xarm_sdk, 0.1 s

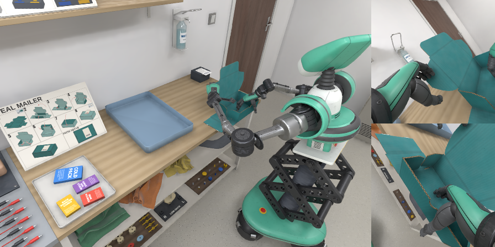R 459 -46 802, -6 -5 -100, 90 43 -7, 96, tips 15 -13 123, 21 106 124, 4 103 126, -13 107 121, -27 102 103. L 605 142 933, 42 -51 -75, -48 58 -66, 60, tips 15 -10 125, 21 -84 125, 4 -84 125, -13 -84 121, -27 -87 109. Base. Camera -104 1180 1643, 53 -59 -61, -72 -70 5
right.set_servo_cartesian([459.3, -46.4, 801.7, -175.9, 1.2, 115.6])
right.set_gripper_position(850)
right.move_thumb(15.2, -12.8, 122.7)
right.move_index(20.8, 105.6, 124.2)
right.move_middle(3.9, 103.0, 125.9)
right.move_ring(-12.6, 106.6, 121.5)
right.move_little(-27.4, 102.0, 103.5)
left.set_servo_cartesian([605.4, 141.5, 932.5, -138.6, -0.1, -140.4])
left.set_gripper_position(528)
left.move_thumb(15.2, -9.6, 124.8)
left.move_index(20.9, -84.3, 125.4)
left.move_middle(4.0, -84.2, 125.4)
left.move_ring(-12.9, -84.3, 121.3)
left.move_little(-27.2, -86.7, 108.9)
base.move(0.0, 0.0, 0.0)

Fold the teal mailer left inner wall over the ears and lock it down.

right.set_servo_cartesian([457.6, -47.6, 787.3, -172.1, 0.7, 115.9])
right.move_thumb(15.0, -12.2, 123.6)
right.move_index(20.7, 105.8, 124.3)
right.move_middle(5.8, 113.0, 125.9)
right.move_ring(-12.5, 107.3, 121.6)
right.move_little(-28.0, 104.6, 101.8)
left.set_servo_cartesian([607.9, 141.6, 931.1, -138.7, -0.1, -140.3])
left.set_gripper_position(532)
left.move_thumb(15.4, -9.3, 124.8)
left.move_index(20.9, -84.7, 125.4)
left.move_middle(4.0, -84.4, 125.4)
left.move_ring(-12.9, -86.2, 122.3)
left.move_little(-27.9, -86.7, 108.9)
